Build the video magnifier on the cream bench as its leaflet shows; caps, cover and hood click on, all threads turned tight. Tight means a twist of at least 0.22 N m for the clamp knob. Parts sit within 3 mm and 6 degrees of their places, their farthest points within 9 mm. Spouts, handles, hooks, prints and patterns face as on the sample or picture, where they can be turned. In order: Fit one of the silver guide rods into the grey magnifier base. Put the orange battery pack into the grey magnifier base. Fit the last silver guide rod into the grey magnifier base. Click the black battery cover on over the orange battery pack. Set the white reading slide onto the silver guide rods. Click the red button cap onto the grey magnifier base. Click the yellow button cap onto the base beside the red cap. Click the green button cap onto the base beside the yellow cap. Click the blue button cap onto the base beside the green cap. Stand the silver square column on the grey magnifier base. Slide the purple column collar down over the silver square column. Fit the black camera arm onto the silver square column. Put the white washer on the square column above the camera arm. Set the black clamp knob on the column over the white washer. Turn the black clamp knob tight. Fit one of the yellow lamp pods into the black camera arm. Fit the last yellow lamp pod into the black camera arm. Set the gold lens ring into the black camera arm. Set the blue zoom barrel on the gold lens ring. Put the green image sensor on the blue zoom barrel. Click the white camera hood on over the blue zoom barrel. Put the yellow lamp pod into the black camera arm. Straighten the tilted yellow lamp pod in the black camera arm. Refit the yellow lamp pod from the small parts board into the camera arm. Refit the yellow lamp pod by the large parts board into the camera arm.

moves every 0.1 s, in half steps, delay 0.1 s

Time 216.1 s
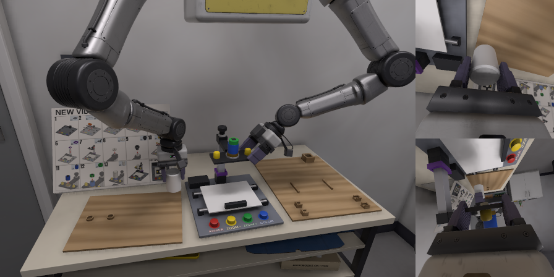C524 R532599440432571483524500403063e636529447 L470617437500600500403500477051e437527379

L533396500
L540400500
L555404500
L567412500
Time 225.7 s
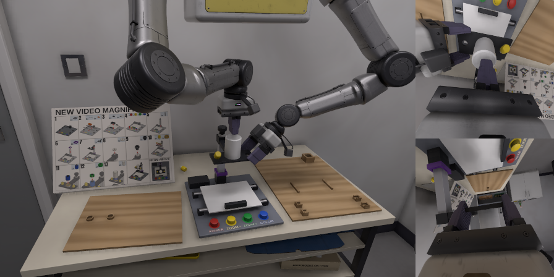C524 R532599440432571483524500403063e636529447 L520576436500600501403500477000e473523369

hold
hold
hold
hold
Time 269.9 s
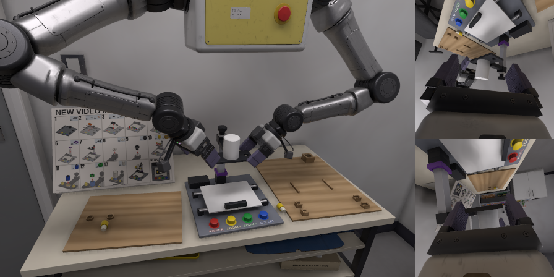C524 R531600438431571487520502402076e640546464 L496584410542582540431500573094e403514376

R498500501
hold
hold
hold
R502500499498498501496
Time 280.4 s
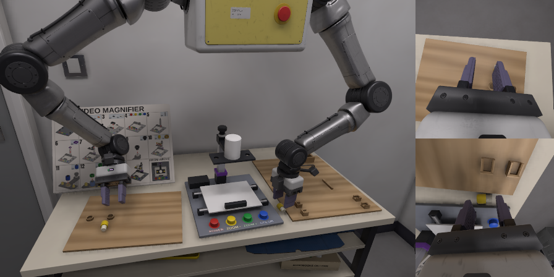C524 R564637428500600500545500411043e631553457 L428623404516563424401509486036e390526408

L467530500477490508500
L478526500484492505500
L487520499492496503500
hold
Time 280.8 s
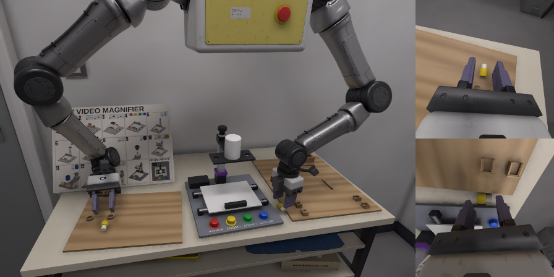C524 R564637428500600500545500411043e631553457 L421630404520549415403501477036e394534411

L498502501498500501500
L500500500
hold
hold
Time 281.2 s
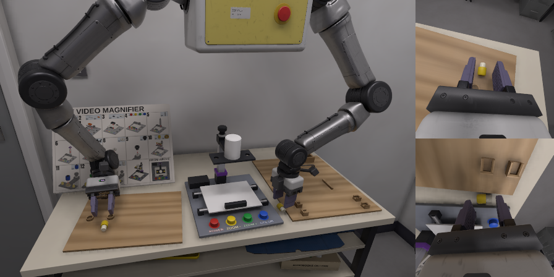C524 R564637428500600500545500411043e631553457 L420631404521548415403500476036e395535412

R500502500500504500500 L499510498502502499500
R500506500500508500500 L499522498502504499500
R497510499500514500500 L502532499
R497514499500518500500 L500536500500502500500
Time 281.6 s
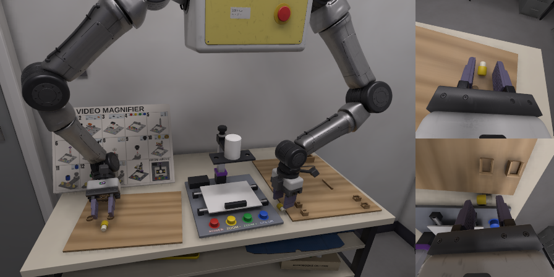C524 R564638428500600500541500409043e631553457 L420634404519548415402500478036e396537412

R497520499498514501500 L498530501
R498524501498510501500 L500520500501502502481
R498522501 L500510500
R499516498
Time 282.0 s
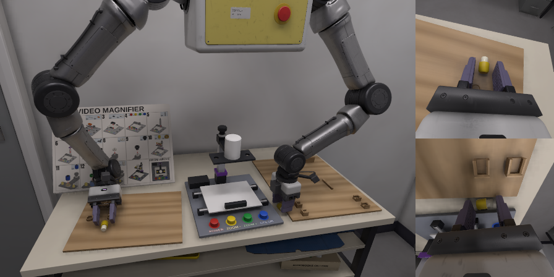C524 R564642428500600500532500405043e629554455 L420640404518549415402500479036e400541414

R500510500
hold
hold
R500500500500500500486 L500500500500500500495
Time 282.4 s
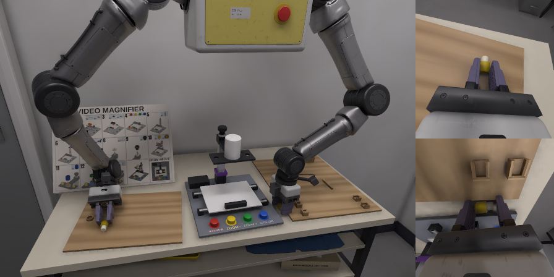C524 R564644428500600499532500405043e628554455 L420640404518549415402500479020e400542414

hold
hold
hold
hold
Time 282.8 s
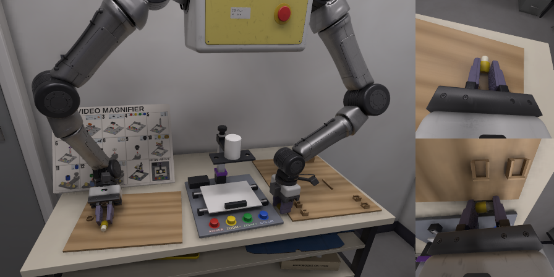C524 R564644428500600500532500405032e628554455 L420640404518549415402500479020e400542414

hold
R500498500500500500496 L500498500
L500486500
R500498500 L502468499
R499490498e502498506 L506442501503502498500
R501476502e508494509 L512420504508506495500
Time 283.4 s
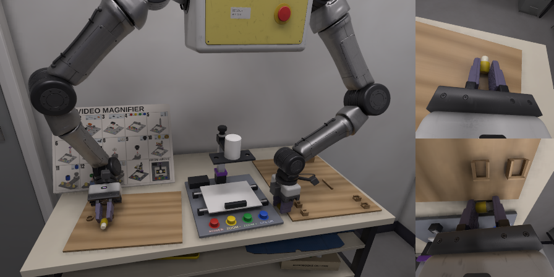C524 R564644428500600500532500405031e628554455 L420636404518549415402500479020e398539413

R507464514 L526414507512512490500
R517458530500498500500 L539418513517516486500
R529470552 L549432516523518485500
R535488568502496499500 L549446516525520484500
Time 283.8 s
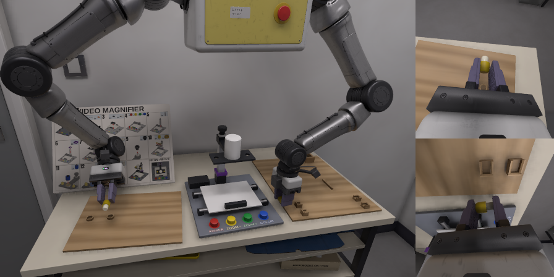C524 R565636431500600499532499405031e633551458 L426619405514556418401508488020e389525409

R534504566 L550460515525520484500
R528514554500498500500 L551468517525520484500
R517524534 L550474515525520484500
R509530518 L549476516523520485500
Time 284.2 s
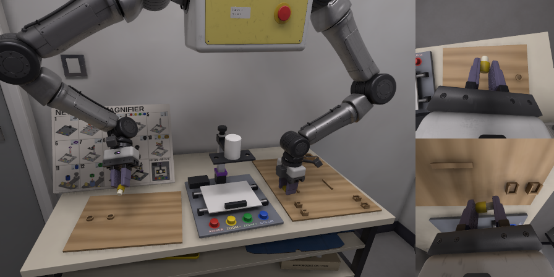C524 R572636445500600500534500406031e639547467 L437609409510570429402520506020e385519408

R503526505 L549480516523522485500
R500516500 L551484517525522484500
R500508500 L551486517525520484500
R500502500500500500512 L550484518525520484500
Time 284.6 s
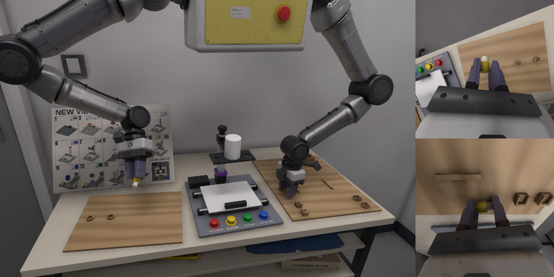C524 R574642447500600500534500406031e637548467 L448604413508581442408529527020e386519407

L550484518525520484500
L551484517526520485500
L551484517526520485500
L551484517525520484500
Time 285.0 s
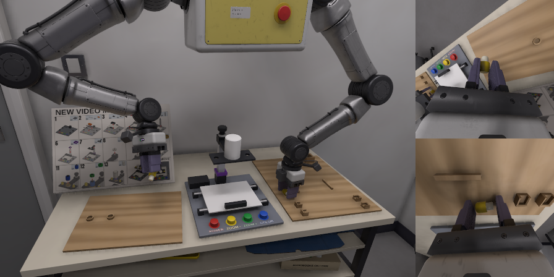C524 R574642447500600500534500406043e637548468 L459601417510590457417532546020e389522405

L553484518523522485500
L553484518523522485500
L551484517525520484500
R500498500 L551484517525520484500
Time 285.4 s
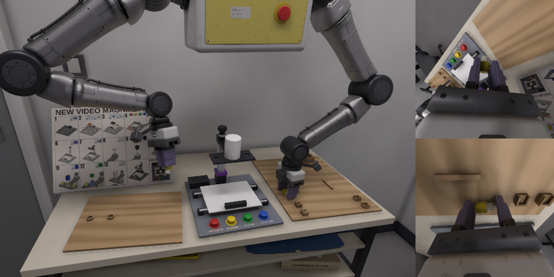C524 R574642447500600500534500406043e637548467 L470597421516595472430530565020e392526403

R500488500 L551484517526520485500
R500476500499500498500 L553484518526520485500
R500472500497504495500 L554482517525520484500
R501476502496512491500 L554482517525520484500e517524501
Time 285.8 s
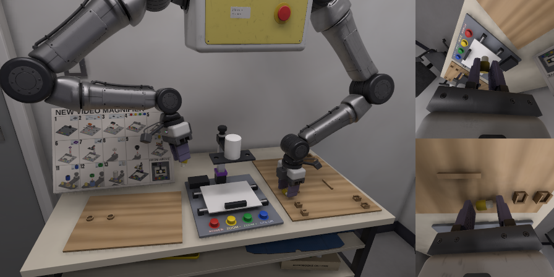C524 R574639447501600499534499406043e638548468 L482594424524596488445523580020e397530401

R502482503495520484500 L551484517525522484500
R501486502492524481500 L551486517525522484500
R501490502490526480500 L551486517523520485500
R501492502490528480493 L550488515525518486500
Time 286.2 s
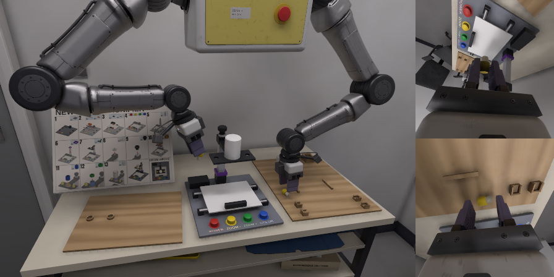C524 R574635448511599494521492403043e638548467 L493590428535594502461513591020e401536401

R501494502491528479500 L545492514522516486500
R502494499490528478500 L535498510517514489500
R500494500490528478500e483512499 L524502508512510492500
R501494502491526479500 L513506506507506496500
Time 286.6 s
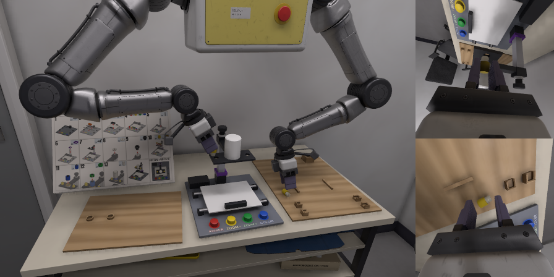C524 R574633448524596483498483401036e635551465 L503589431545589511474501597020e405540401

R501496502491526479500
R500496500490528478500
R500496500490528478500
R500496500490526480500 L500500500
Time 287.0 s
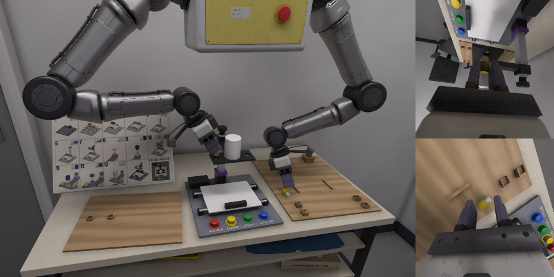C524 R575632448534589470474479406036e631553465 L505589432547587513477498597020e406541402

R501496502490526480500
R501494502491528479500
R498494501491528479500
R498496501490528478500
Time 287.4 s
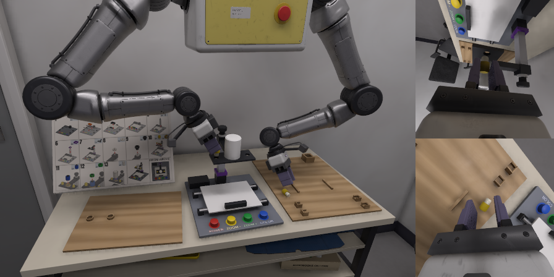C524 R575631448540581456452478415036e628555463 L505589432547587513477498597020e406541401

R498496501490528478500
R497496499491526479500
R497496499491526479500
R498496501490528480500
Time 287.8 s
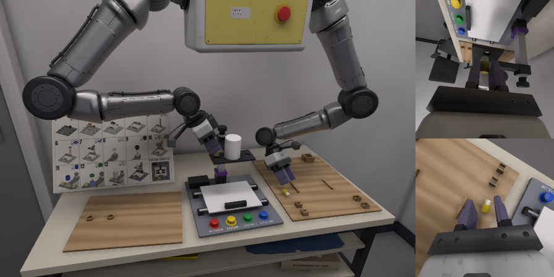C524 R574630448541570442432482429036e625557461 L505589432547587513477498597020e406541401

R498496501490528480500
R498498501490526478500
R496500501490526478500
R496500501492526481500e493506507
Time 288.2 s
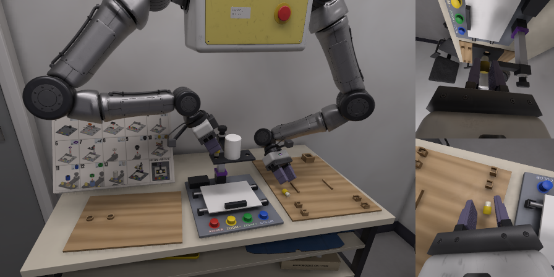C524 R574629448538559429416489446036e622559459 L505589432547587513477498597020e406541401

R498502501494522483500e498504518
R499506503493518486500
R497508502495514492500
R497510499497508495500
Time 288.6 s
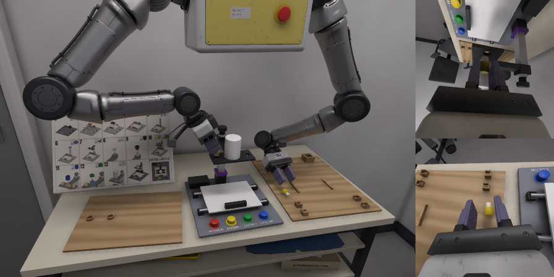C524 R573630449532550420408498462036e620560461 L505589432547587513477498597020e406541401

hold
hold
hold
R498510501503500501500 L501504502
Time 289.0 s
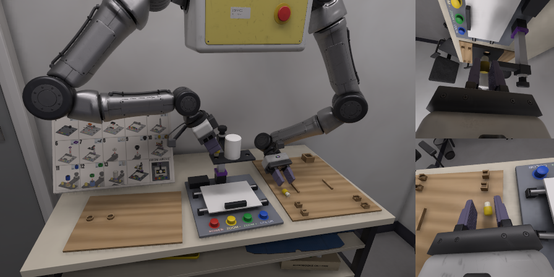C524 R573631449531548418406500465036e619560461 L505589432547587513477498597020e406541401

R497522502 L501510504502500499500
R498530501 L499516506
R497534499500498500500 L499520503
R499530498 L500520500
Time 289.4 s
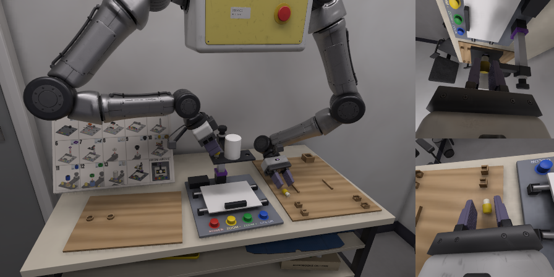C524 R572635449531549418406500465036e617561461 L505591433547587513477498597020e406541402

R500520500 L500516500
R501510502 L500508500
hold
hold
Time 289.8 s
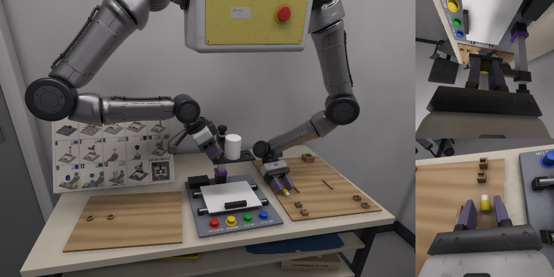C524 R572640449531548418407500464036e614563462 L505595433547587513477498597020e406542402

R500500500502500499481
L500500500
hold
hold
hold
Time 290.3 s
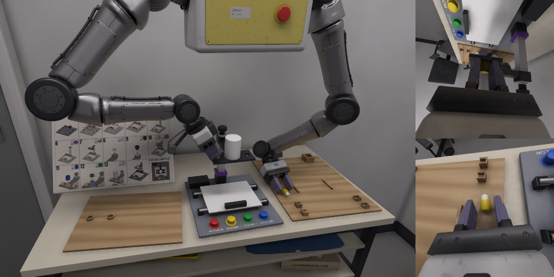C524 R572640449531549419407501464036e614563462 L505595433547587513477498597020e406542402

hold
R500500500500500500495
hold
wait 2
R500484500 L500500500500500500512
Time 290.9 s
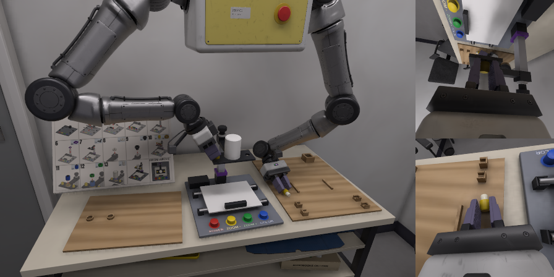C524 R572640449531549419407501464020e614563462 L505595433547587513477498597020e406542402

R499466498501500502500
R496440498502496506500
R493420497505492511500e550476508
R488416496509486518500e552474521
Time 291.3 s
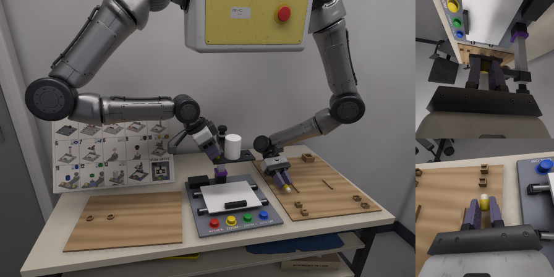C524 R572632449531551420407499463020e618561461 L505595433547587513477498597020e406542402

R483426497511482524500e540478517
R477442494513480527500
R476454492513478527500
R477462494513478527500
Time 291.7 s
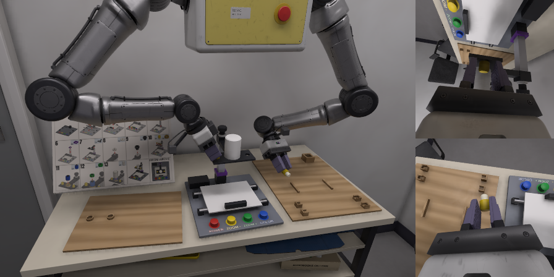C524 R568616448531563429414488451020e627556464 L505595433547587513477498597032e406542402

R478468495515480526500
R478474495516480528500 L494490499
R477476494514480529500 L488478496
R477478494513480527500 L475470495
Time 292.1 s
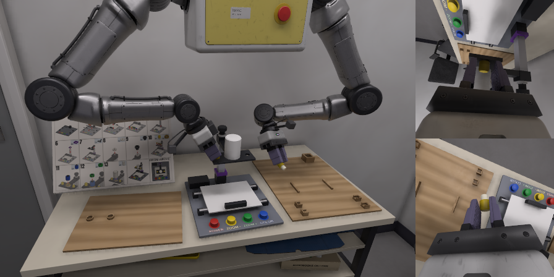C524 R563609447527576442426478436020e630554465 L505594432547587513477498597032e406541402

R478478495515480526500 L463466491500500500540
R475478495515480526500 L448470486500500500540
R475478495515478526500 L436478482500500500540
R475480495513478527500 L434486483500500500540
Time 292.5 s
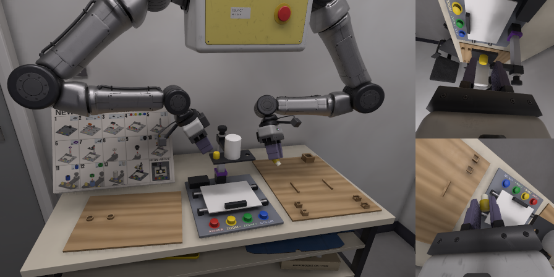C524 R558604445518587454443472423020e631554465 L497587430547587513477498597032e398533401

R475480495513480527500 L444492487500500500540
R475478495515480526500 L462496489500500500540
R475476495516480528500 L477498494500500500540
R477476494514480529500 L489500498500500500534
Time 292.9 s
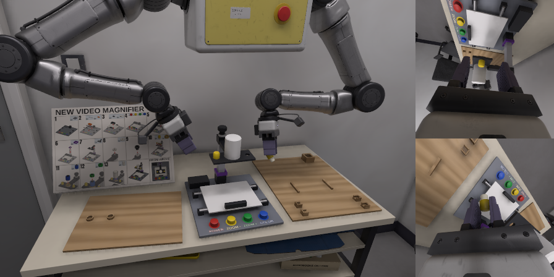C524 R553599444506594466462471412020e631553466 L485585427547587513477498597060e388519402

R477478494513480527500
R475478495515480526500
R474476493515480526500
R474476493515480526500
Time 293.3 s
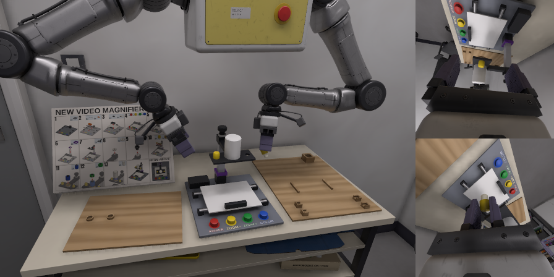C524 R547594443490597477482475405020e632553467 L483585427547587513477498597094e387517403

R475478495516478528500
R475480495514478529500
R475482495513480527500
R474484493515480526500
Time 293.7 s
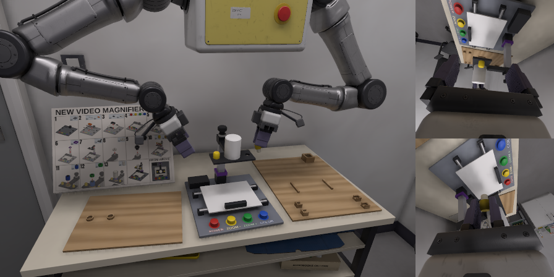C524 R541589442473595485503485401020e633552468 L483585427547587513477498597094e387517403

R476488492515480526500
R478496493513484523500
R483504497509486518500
R489512498506490513500
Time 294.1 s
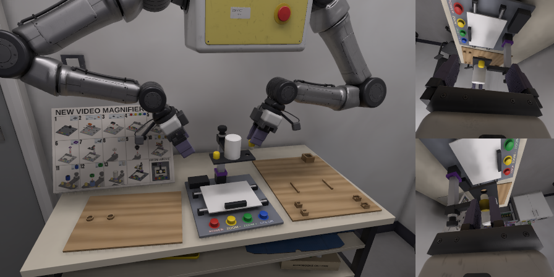C524 R536587440457590490518497402020e634551469 L483585427547587513477498597094e387517403

R494516499503496508500
hold
hold
R500500500
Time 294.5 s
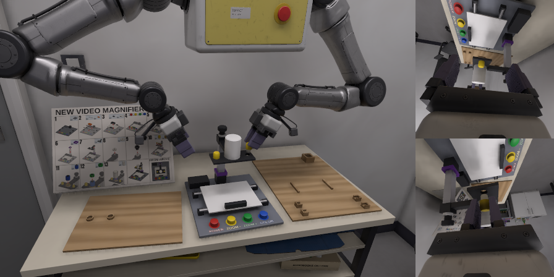C524 R534589440452587490523502403020e634551470 L483585427547587513477498597094e387517403

hold
hold
R497506499
R496512501
R497516502
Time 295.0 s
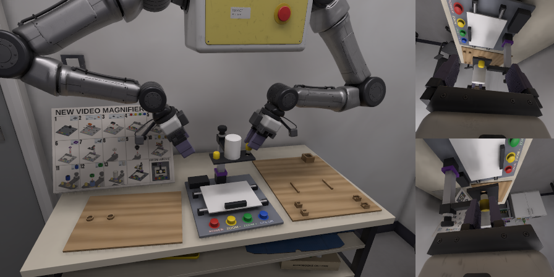C524 R534590440452587490523502403020e634551470 L483585427547587513477498597094e387517403

R498520501
R500518500
R500514500
hold
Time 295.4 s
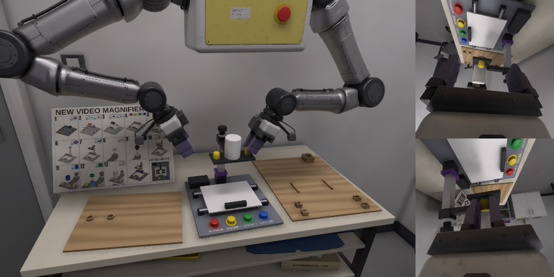C524 R534594440452587490523502403020e633552471 L483585427547587513477498597094e387517403

hold
hold
R500502500
R500502500500498500512
R500502500
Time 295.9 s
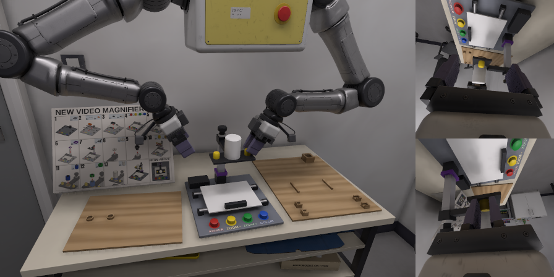C524 R534595440452587490523502403020e633552471 L483585427547587513477498597094e387517403

hold
hold
hold
hold
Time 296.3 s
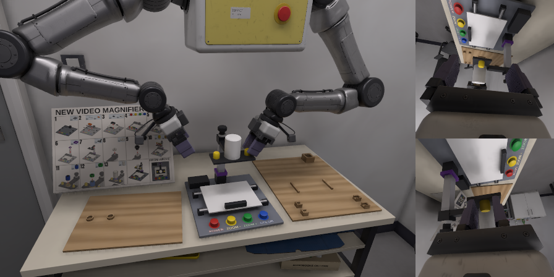C524 R534595440452587490524502403032e633552471 L483585427547587513477498597094e387517403

R500498500
R506490501
R513480501e512490507
R524472504e520482509
R533466503500500500540e532474505
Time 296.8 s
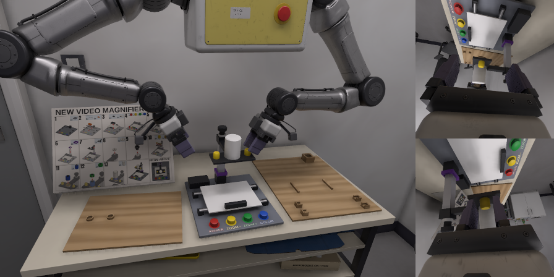C524 R535593440452587490524502403032e635551472 L483585427547587513477498597094e387517403

R549472499500500500540e545460504
R562482496500500500540e555448507
R562488493500500500540e553446508
R553494494500500500540e543450508
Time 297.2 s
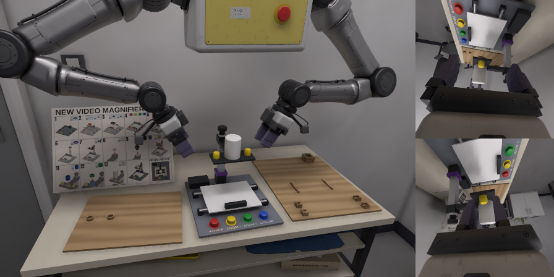C524 R545587440452587490524501403032e644542473 L483585427547587513477498597094e387517403

R537498495500500500540
R522500497500500500540
R511500498500500500538
hold
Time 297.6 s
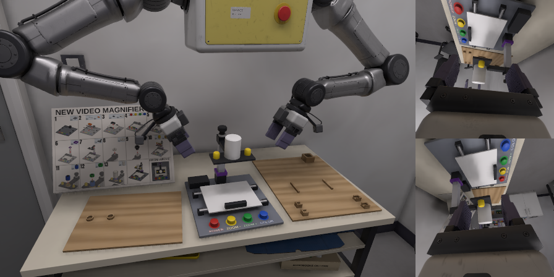C524 R554586439452587490524502403065e651534474 L483585427547587513477498597094e387517403

hold
hold
hold
hold
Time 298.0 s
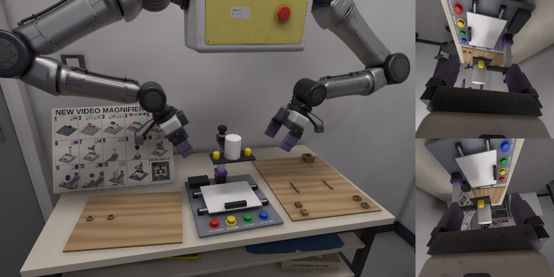C524 R554586439452587490524502403094e651533474 L483585427547587513477498597094e387517403

hold
hold
hold
hold
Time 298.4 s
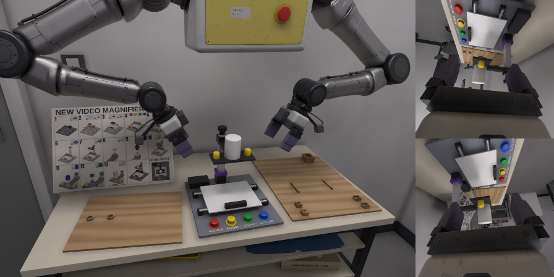C524 R554586439452587490524502403094e651533474 L483585427547587513477498597094e387517403

hold
hold
hold
hold
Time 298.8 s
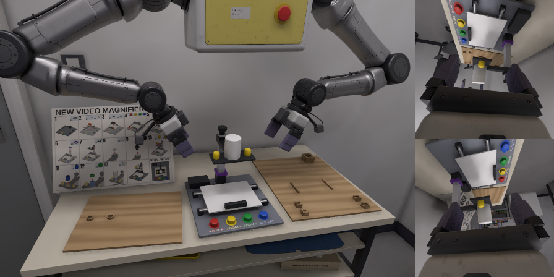C524 R554586439452587490524502403094e651533474 L483585427547587513477498597094e387517403

done
